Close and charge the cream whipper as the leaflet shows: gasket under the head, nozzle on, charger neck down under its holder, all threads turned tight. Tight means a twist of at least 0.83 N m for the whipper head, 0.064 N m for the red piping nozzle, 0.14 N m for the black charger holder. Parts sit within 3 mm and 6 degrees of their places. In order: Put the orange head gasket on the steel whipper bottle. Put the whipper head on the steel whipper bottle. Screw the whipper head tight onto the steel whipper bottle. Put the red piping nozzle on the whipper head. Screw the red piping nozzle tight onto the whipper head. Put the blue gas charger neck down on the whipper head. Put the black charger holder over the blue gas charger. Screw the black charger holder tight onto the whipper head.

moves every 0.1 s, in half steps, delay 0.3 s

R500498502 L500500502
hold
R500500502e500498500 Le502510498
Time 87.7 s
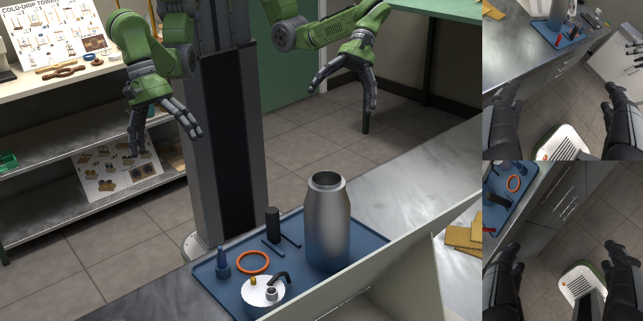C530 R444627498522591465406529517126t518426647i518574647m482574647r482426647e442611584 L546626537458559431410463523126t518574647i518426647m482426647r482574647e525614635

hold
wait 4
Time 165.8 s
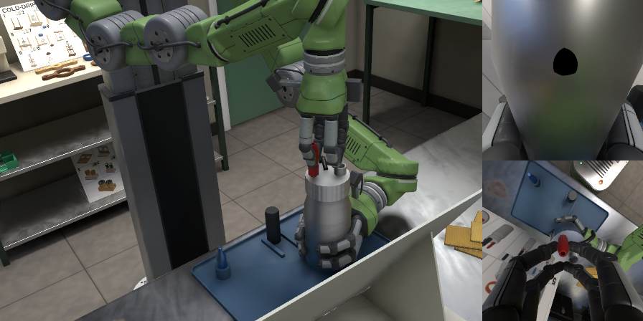C530 R520603427500600500566500575010t519488646i518514645m482506645r482496646e462563474 L514647424426513434434500575031t518526643i518479643m482479643r482522643e520610524

R475502499500620500500e486498501 Li501520496m502530488r502470489e503492495
R476502505500622500500e485500505 Li501519496m502530488r502470489
R477502507500622500500e485500507 Li501519496m502530488r502470489e500504498
R478502513500622500500e485504509 Li501520495m502530488r502470489
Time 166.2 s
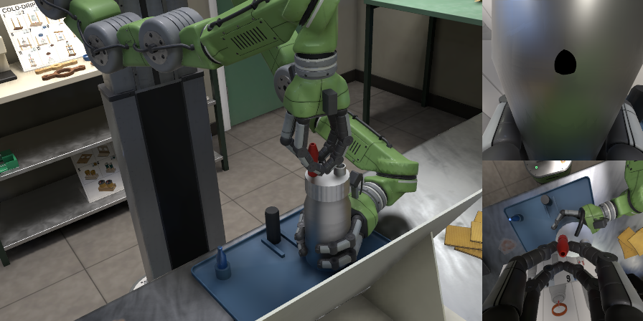C530 R516603425500600500600500500010t519488646i518514645m482506645r482496646e460563474 L514647424426513434434500575030t518526643i518480643m482479643r482521643e520608524

R481502516500620500500e488510511 Li501520495m502530488r502470489
R483502518500620500500e492518510 Li501520495m502530488r502470489
R487502519500616500500e495522507 Li501519496m502530488r502470489
R491502516500592500500 Li501519496m502530488r502470489
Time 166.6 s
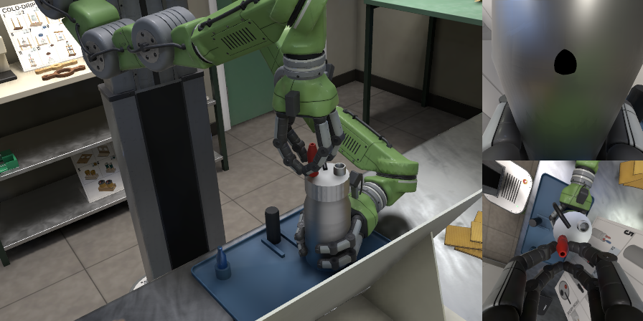C530 R513603427500600500574500432010t519487646i518514645m482506645r482496646e456564476 L514647424426514434434500575031t518526643i518479643m482479643r482521643e520609524

R494502513500564500500t500510496i500485494m500485493r500515493 Li501519496m502530488r502470489
R495502507500534500500t500503499i500495498m500495498r500505498 Li501520496m502530488r502470489
Rt500499500i500501500m500501500r500499500 Li501520496m502530488r502470489
Ri500501500m500501500r500499500 Li501520495m502530488r502470489
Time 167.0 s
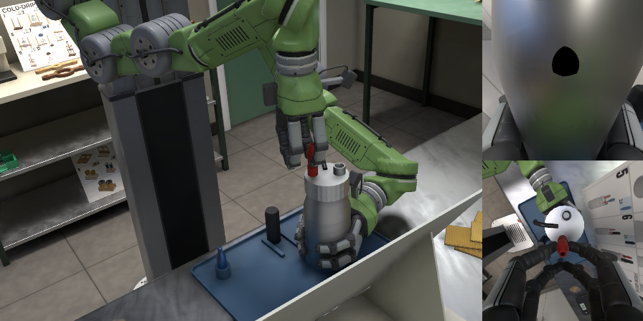C530 R511604430501600500511500401010t519487646i518514645m482506645r482496646e455568478 L514647424426513434434500575031t518526643i518479643m482479643r482522643e520610525

Rt500498500i500501500m500502500r500498500 Li501521495m502530488r502470489
Rt500498500i500502500m500502500 Li501521495m502530488r502470489
R496498503t500494500i500506500m500507500r500493500 Li501520496m502530488r502470489
Rt500494500i500507500m500510500r500488500 Li501520496m502530488r502470489
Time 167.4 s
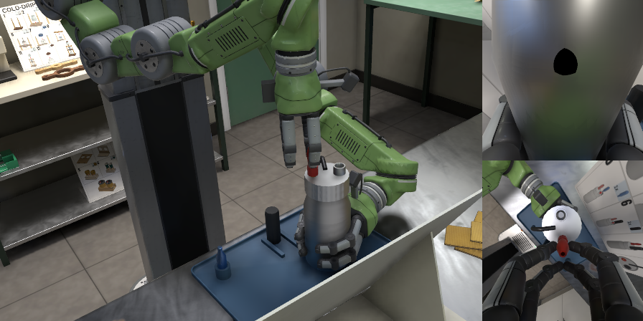C530 R511604430500600500501500400014t519486646i518516646m482508646r482494646e455568478 L514647424426513434434500575031t518526643i518479643m482479643r482522643e520610525

Rt500496500i500505500m500510500r500488500 Li501520495m502530488r502470489
Ri500501500 Li501521495m502530488r502470489
R496498501500498500500i500498501m500504501 Li501521495m502530488r502470489
R498498498500484500500i500498501 Li501520496m502530488r502470489
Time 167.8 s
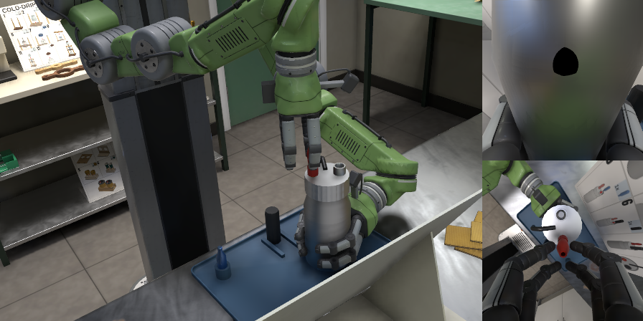C530 R511604431500600500502500400026t519480646i518521646m482515646r482486646e455568478 L514647424426513434434500575031t518526643i518479644m482479643r482522643e520610525

R501496494500462500500 Li501520496m502530488r502470489
R504496489500432500500 Li501520495m502530488r502470489
R506496487500406500500 Li501521495m502530488r502470489
R506496487500392500500 Li501521495m502530488r502470489
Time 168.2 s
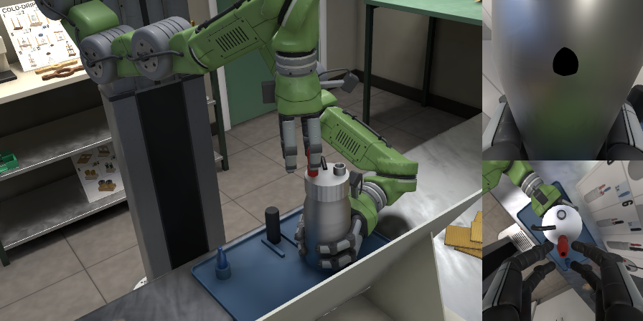C530 R511604430500600500509500400025t519479646i518521647m482521647r482480646e456567477 L514647424426513434434500575031t518526643i518479643m482479643r482522643e520610525

R508498488500388500500e507466493 Li501520496m502530488r502470489
R511500492500388500500e507464495 Li501520496m502530488r502470489e505488493
R511498496500388500500e509478494 Li501520495m502530488r502470489
R512498500500386500500e513492493 Li501521495m502530488r502470489
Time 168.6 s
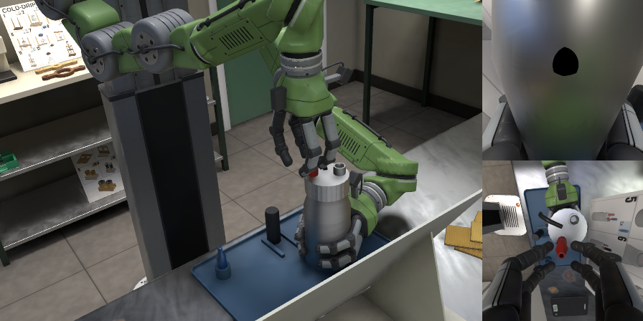C530 R513604427500600500569500427025t519479646i518520647m482521647r482480646e457561476 L514647424426513434434500575031t518526643i518479643m482479643r482522643e520609525

R514496499500386498500e513494493 Li501521495m502530488r502470489
R515498503500388498500e511494496 Li501520496m502530488r502470489
R512498508500388500500e512496498 Li501520496m502530488r502470489
R511498512500388500500e511498502 Li501520495m502530488r502470489
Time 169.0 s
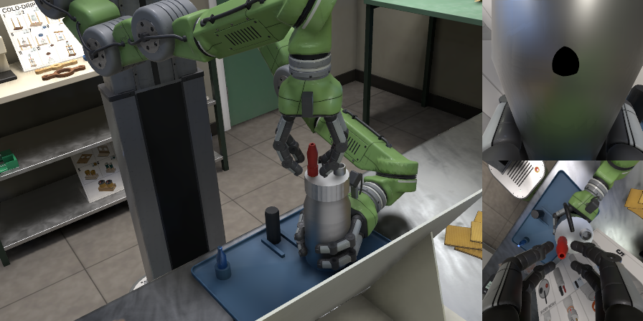C530 R516603426500600500600500499025t519479646i518520647m482521647r482480646e459558475 L514647424426514434434500575031t518526643i518479643m482479643r482522643e520609525

R509498513500388500500e509498502 Li501521495m502530488r502470489
R507500515500388500500e505502505 Li501521495m502530488r502470489
R503500518500386500500e504506507 Li501520496m502530488r502470489
R500498518500386500500e500504508 Li501520496m502530488r502470489
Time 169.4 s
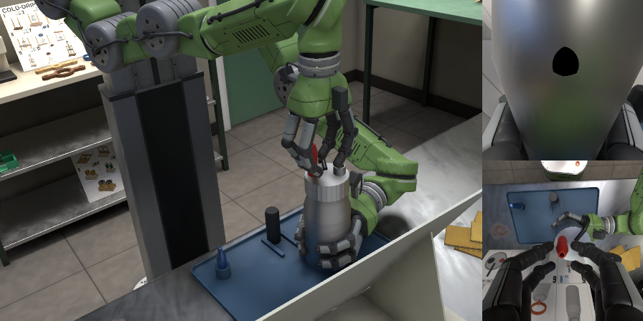C530 R520603427500600500571500571025t519479646i518520647m482521647r482480646e461557475 L514647424426513434434500575031t518526643i518479643m482479643r482522643e520609525

R496498519500386500500e498504509 Li501520495m502530488r502470489
R493498518500388500500e496506509 Li501521495m502530488r502470489
R491500518500388500500e494506509 Li501521495m502530488r502470489
R487498515500388500500e493506507 Li501520496m502530488r502470489
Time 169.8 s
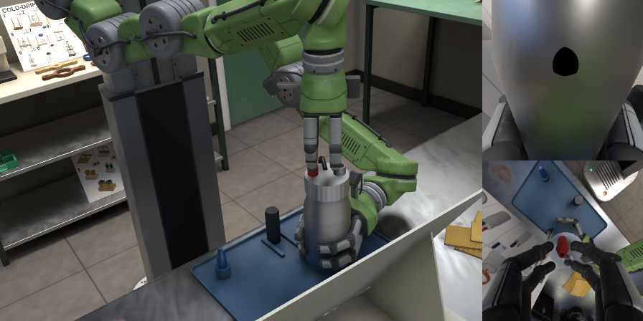C530 R521603430500600500497500600025t519479646i518520647m482521647r482480646e461558477 L514647424426513434434500575031t518526643i518479644m482479643r482522643e520609525

R484498513500388500500e491508506 Li501520496m502530488r502470489
R482498510500388500500e491508506 Li501520495m502530488r502470489
R481500508500392500500e491504504 Li501521495m502530488r502470489
R485500505500414502500e494504501 Li501521495m502530488r502470489
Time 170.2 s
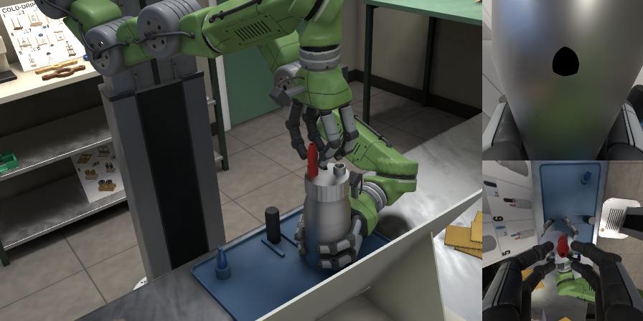C530 R519603433500600500427500568025t519479646i518520647m482521647r482480646e459560479 L514647424426513434434500575031t518526643i518479643m482479643r482522643e520609524

R489498504500442502500 Li501520496m502530488r502470489
R493498504500470500500 Li501520496m502530488r502470489
Li501520495m502530488r502470489
Li501521495m502530488r502470489
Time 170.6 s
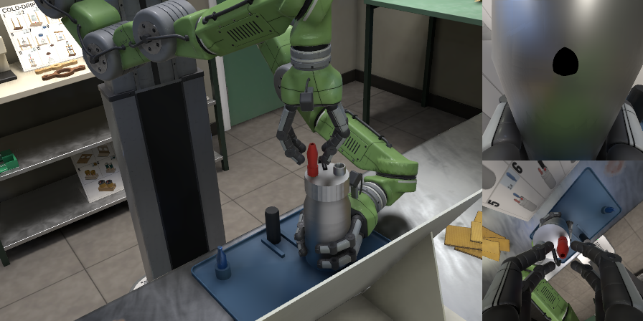C530 R517604435500600500400500503025t519479646i518520647m482521647r482480646e457561481 L514647424426513434434500575031t518526643i518479643m482479643r482522643e520609524

Li501521495m502530488r502470489
Rt500502500i500497500m500497500r500502500 Li501520496m502530488r502470489
Rt500504500i500495500m500494500r500504500 Li501520496m502530488r502470489
Rt500504500i500495500r500504500 Li501520495m502530488r502470489
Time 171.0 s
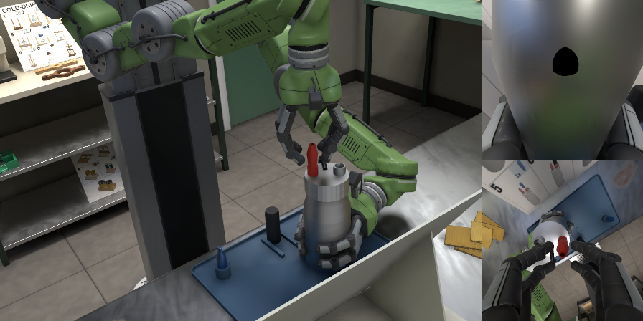C530 R516603435500600500400500499025t519479646i518520647m482521647r482480646e457561481 L514647424426513434434500575031t518526643i518479643m482479643r482522643e520609524

Rt500504500i500495500m500494500r500504500 Li501521495m502530488r502470489
Rt500504500i500495500m500494500r500504500 Li501521495m502530488r502470489
Rt500504501i500498500m500494500r500504501 Li501520496m502530488r502470489
Rt500504500i500500499m500494499r500504500 Li501520496m502530488r502470489
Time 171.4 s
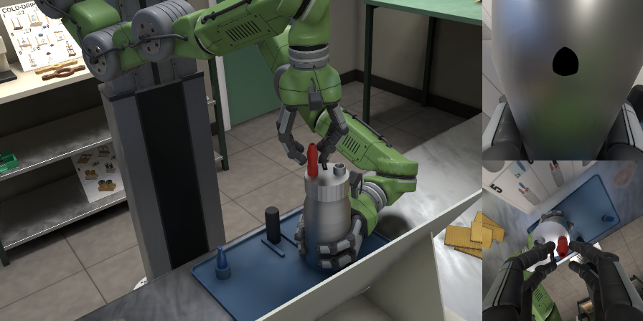C530 R516603435500600500400500499017t519483646i518516647m482516647r482483646e457561481 L514647424426513434434500575031t518526643i518479643m482479643r482522643e520609524

Rt500499500i500500499m500494500r500505500 Li501520495m502530488r502470489
Rm500494500r500506500 Li501521495m502530488r502470489
Rr500505500 Li501521495m502530488r502470489
Rr500505500 Li501520496m502530488r502470489
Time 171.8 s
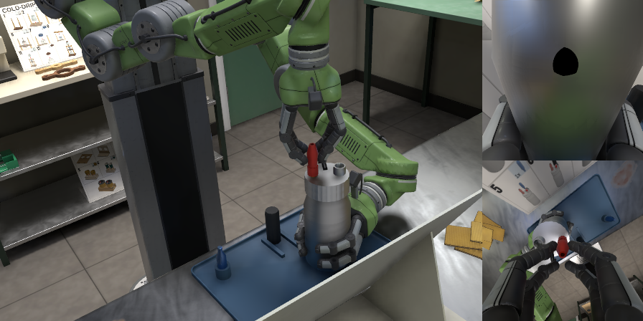C530 R516603435500600500400500499014t519486647i518516647m482509647r482488647e457561481 L514647424426513434434500575031t518526643i518479644m482479643r482522643e520609524

Rt500504498i500495498m500495497r500505497 Li501520496m502530488r502470489
Rt500510496i500487495m500487493r500512493 Li501520495m502530488r502470489
Rt500515494i500480491m500480488r500519489 Li501521495m502530488r502470489
R498498500500502500500t500514494i500479490m500479488r500520489 Li501521495m502530488r502470489
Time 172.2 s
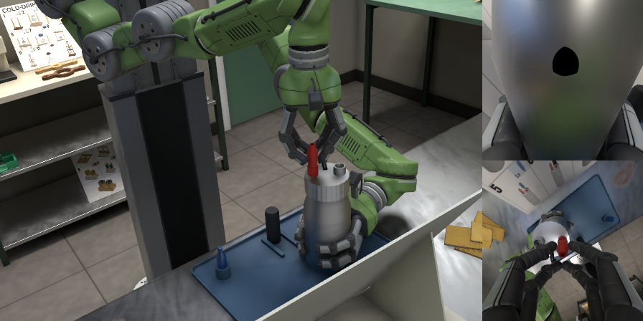C530 R516604435500600500400500499015t519484647i518516647m482506647r482492647e457561481 L514647424426513434434500575031t518526643i518479643m482479643r482522643e520609524

R500498500500518500500m500480489 Li501520496m502530488r502470489
R502498500500540500500 Li501520496m502530488r502470489
R508498498500570500500i500480491 Li501520495m502530488r502470489
R511496496500594500500 Li501521495m502530488r502470489
R511496494498608500500e518508488 Li501521495m502530488r502470489
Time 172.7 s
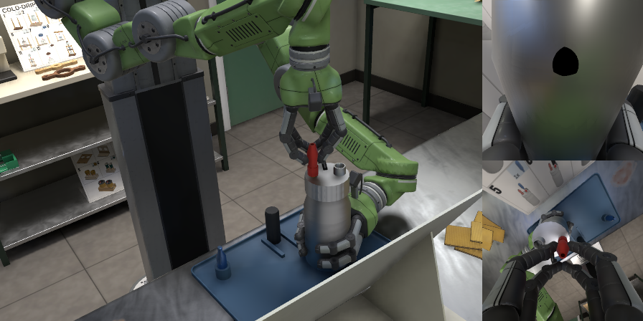C530 R517604435500600500400500507011t519487646i518514646m482504646r482493646e458561480 L514647424426513434434500575031t518526643i518479643m482479643r482522643e520609524

R509498492498612498500e512500489 Li501520495m502530488r502470489
R506498489498612498500e512498487 Li501520496m502530488r502470489
R504496487500614498500e511496486 Li501520496m502530488r502470489
R501496485500614500500e509498484 Li501520496m502530488r502470489
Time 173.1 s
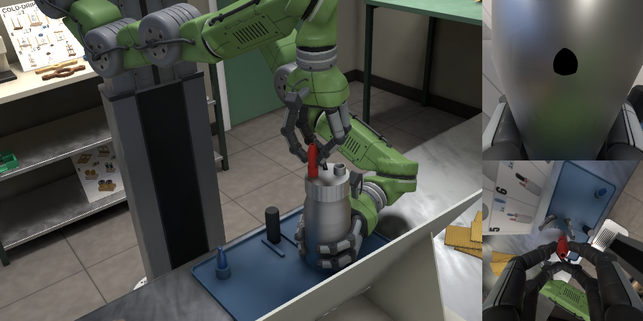C530 R519604433499600500426499567011t519487646i518514646m482504646r482493646e461563478 L514647424426514434434500575031t518526643i518479643m482479643r482522643e520609525

R499498484500612500500e507500484 Li501521495m502530488r502470489e505492493
R495498485500612498500e505504485 Li501521495m502530488r502470489
R491496487498614498500e500502488 Li501521495m502530488r502470489
R487498488498614500500e498502490 Li501521495m502530488r502470489
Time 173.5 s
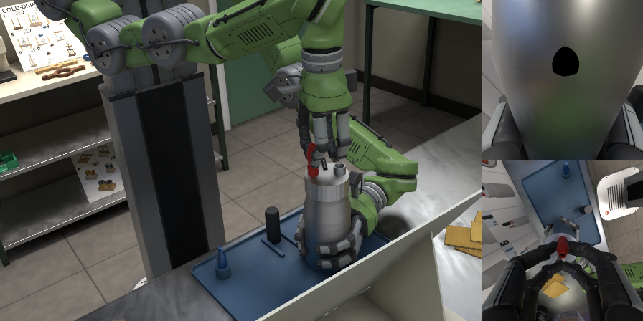C530 R521604430500600500497500600011t519487646i518514646m482504646r482493646e462562476 L514647424426513434434500575031t518526643i518479644m482479643r482522643e520610525

R486498491500612500500e496498491 Li501521495m502530488r502470489
R482498493500612498500e494500491 Li501520495m502530488r502470489
R481498496500614498500e493502495 Li501520495m502530488r502470489
R479498498500614500500e493498497 Li501520495m502530488r502470489
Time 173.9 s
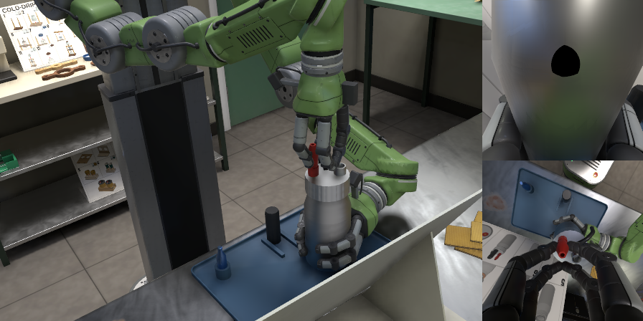C530 R520604427500600500570501572010t519487646i518514646m482504646r482493646e462563474 L514647424426513434434500575031t518526643i518479643m482479643r482522643e520610525

R480498502500614500500e490496500 Li501520496m502530488r502470489
R481496506500612500500e488494502 Li501519496m502530488r502470489e503492493
R481498508500612498500e487498505 Li501519496m502530488r502470489
R484498511500614498500e489498506 Li501520495m502530488r502470489e502504498
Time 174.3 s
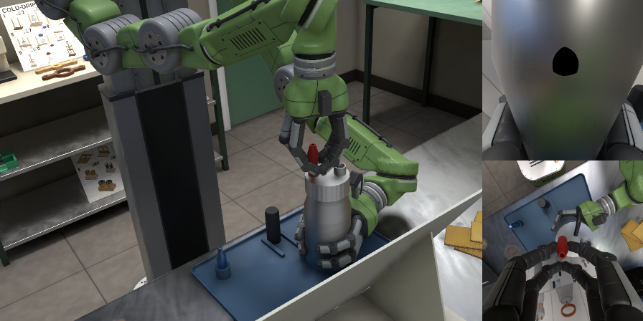C530 R516604426500600500600500499010t519487646i518513646m482504646r482493646e459563474 L514647424426513434434500575030t518526643i518480643m482479643r482521643e520608524

R484498513500614500500e491502506 Li501520495m502530488r502470489
R487498515500612500500e495510505 Li501520495m502530488r502470489
R491498516500606500500 Li501520496m502530488r502470489
R494496513500584498500 Li501519496m502530488r502470489
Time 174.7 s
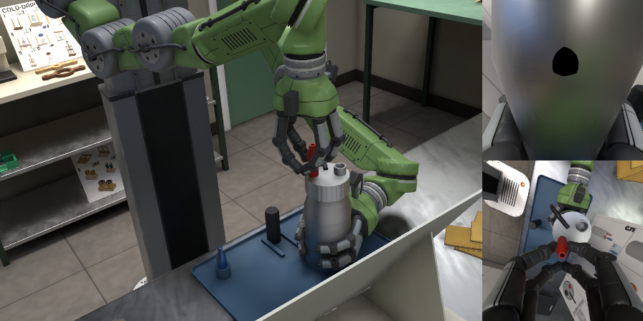C530 R513604427500600500569500428010t518487646i518513646m482504646r482493646e457564476 L514647424426513434434500575031t518526643i518479643m482479643r482521643e520609524

R496498511500558500500t500511496i500485494m500485492r500515493 Li501519496m502530488r502470489
R497498507500530500500t500504499i500495498m500495498r500505498 Li501520495m502530488r502470489
Rt500499500i500501500m500501500r500499500 Li501520495m502530488r502470489
R496498503t500499500i500501500m500501500r500499500 Li501520495m502530488r502470489
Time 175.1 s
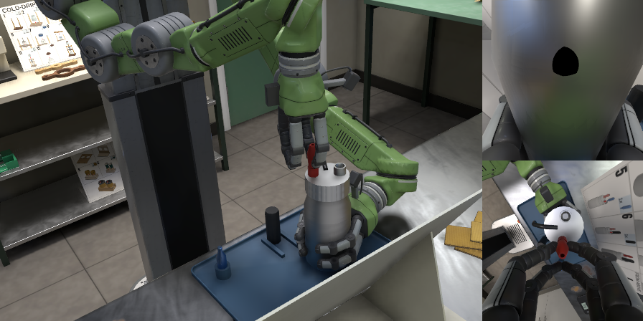C530 R512604430500600500509500400010t518487646i518513646m482504646r482493646e456567477 L514647424426513434434500575031t518526643i518479643m482479643r482522643e520609524

Rt500498500i500502500m500502500r500498500 Li501519496m502530488r502470489
Rt500498500i500502500m500502500r500498500 Li501519496m502530488r502470489
Rt500494500i500505500m500507500r500493500 Li501519496m502530488r502470489
R496498501t500494500i500506500m500513500r500490500 Li501520496m502530488r502470489
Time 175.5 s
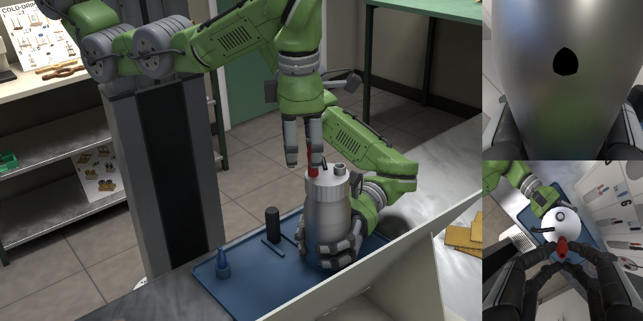C530 R512604430500600500501500400015t518485647i518515646m482506646r482491646e456567477 L514647424426513434434500575030t518526643i518480643m482479643r482521643e520609525

Rt500497500i500504500m500512500 Li501520496m502530488r502470489
Ri500501500r500494500 Li501520495m502530488r502470489
R496498501500498500500 Li501521495m502530488r502470489
R498498498500482500500m500502500 Li501521495m502530488r502470489
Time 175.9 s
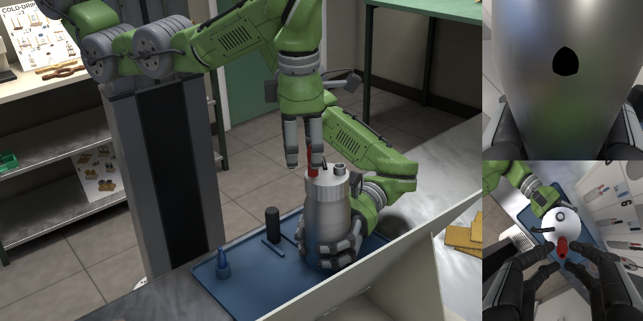C530 R512604430500600500501500400025t518479647i518520646m482514646r482484646e456567477 L514647424426513434434500575031t518526643i518479643m482479643r482522643e520609525

R497498496500462500500 Li501520496m502530488r502470489
R500498492500432500500 Li501520496m502530488r502470489
R502498489500406500500 Li501520495m502530488r502470489
R504498489500392500500e504472491 Li501521495m502530488r502470489
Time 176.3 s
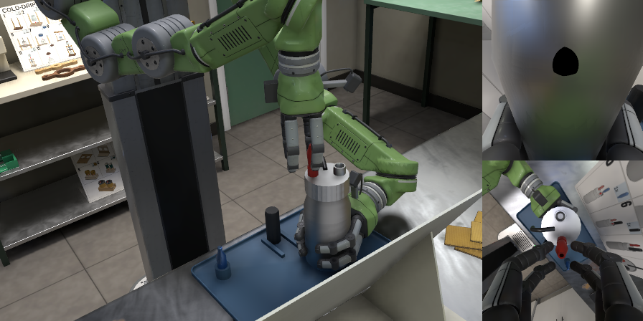C530 R512604430500600500509500400025t518479647i518520646m482520646r482480646e456566477 L514647424426513434434500575031t518526643i518479643m482479643r482522643e520609525

R506498489500388500500e504466491 Li501521495m502530488r502470489e505490493
R510498490500388500500 Li501520496m502530488r502470489
R511500494500388500500e511482492 Li501520496m502530488r502470489
R514498497500388500500e513494491 Li501520495m502530488r502470489
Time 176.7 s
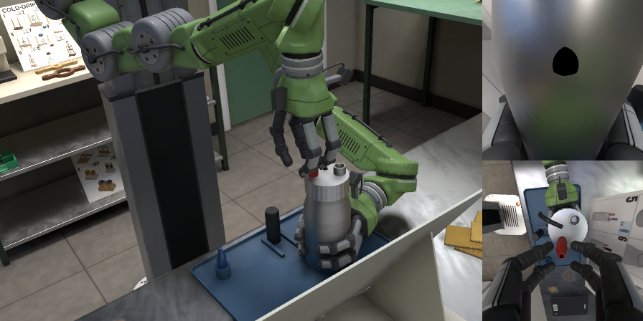C530 R513604427499600500569500427025t518479647i518520646m482520646r482480646e457561476 L514647424426513434434500575031t518526643i518479643m482479643r482522643e520608524

R513498502500388500500e513498493 Li501521495m502530488r502470489
R513498504500388500500e513496495 Li501521495m502530488r502470489
R514498507500386500500e512496498 Li501520496m502530488r502470489
R513498512500386500500e510496500 Li501520496m502530488r502470489
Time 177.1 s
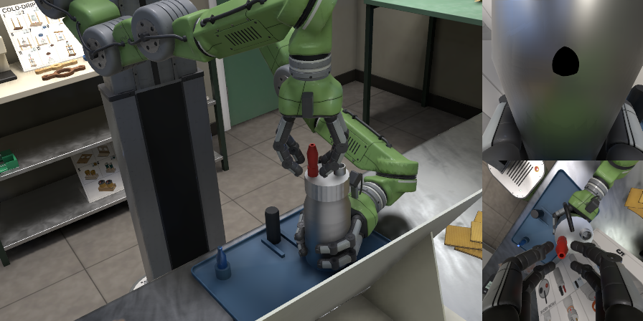C530 R516604426499600500600501499025t518479647i518520646m482520646r482480646e459558475 L514647424426514434434500575031t518526643i518479643m482479643r482522643e520609525

R509496515500388500500e507496503 Li501520495m502530488r502470489
R505498515500388500500e505500503 Li501521495m502530488r502470489
R503500516500388500500e503504504 Li501521495m502530488r502470489
R500500518500386500500e501504506 Li501520496m502530488r502470489
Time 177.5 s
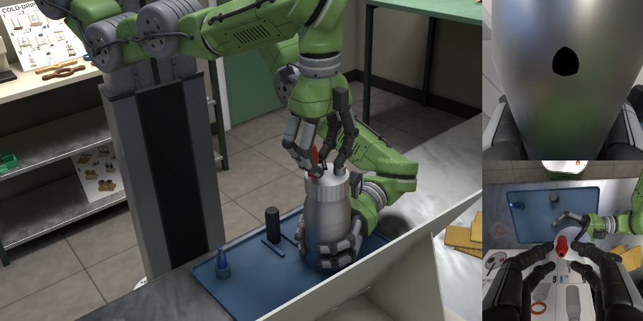C530 R520604427500600500570500571025t518479647i518520646m482520646r482480646e461557475 L514647424426513434434500575031t518526643i518479644m482479643r482522643e520609525

R496498519500386500500e500504508 Li501520496m502530488r502470489
R494498520500386500500e497506507 Li501520495m502530488r502470489
R491498518500388500500e497508507 Li501521495m502530488r502470489
R487498515500388502500e493506507 Li501521495m502530488r502470489
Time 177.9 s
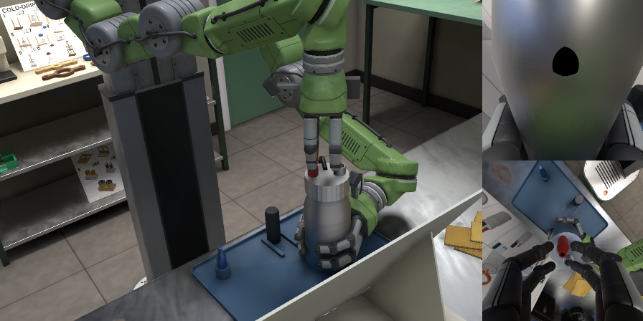C530 R521604430500600500498500600025t518479647i518520646m482520646r482480646e461558477 L514647424426513434434500575031t518526643i518479643m482479643r482522643e520609525

R484498513500388502500e493504505 Li501520496m502530488r502470489
R482500512500388502500e491506504 Li501520496m502530488r502470489
R481500508500394500500e491508504 Li501520495m502530488r502470489
R485498505500416500500e492506500 Li501521495m502530488r502470489
